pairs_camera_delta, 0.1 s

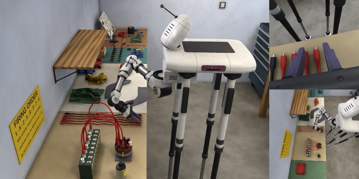R 25 208 1968, 76 58 29, -3 48 -88, 36. Base. Camera 1202, 0 -87 -49

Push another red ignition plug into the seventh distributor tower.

position x=+1 y=+8 z=+5 rotation rx=+0.0 ry=-0.1 rz=+0.0 grip=-16
